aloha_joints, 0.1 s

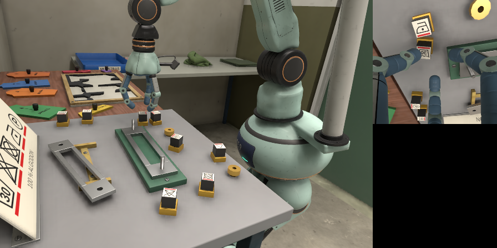R joints -8 12 110 -2 49 -57, 414 62 73, -1 0 -100, 40 92 0, 44, tips 0 -30 147, 26 15 147, -26 15 147. Torso joints 228. Base. Camera 443 774 323, -20 -90 -39, -98 19 8
[-0.145, 0.202, 1.927, -0.031, 0.850, -1.001, 0.31, 0.000, -0.030, 0.147, 0.026, 0.015, 0.147, -0.026, 0.015, 0.147, 0.228, 0.000, 0.000, 0.000]

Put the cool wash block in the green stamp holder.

[-0.108, 0.212, 1.935, -0.031, 0.837, -0.967, 0.31, 0.000, -0.030, 0.147, 0.026, 0.015, 0.147, -0.026, 0.015, 0.147, 0.228, 0.000, 0.000, 0.000]
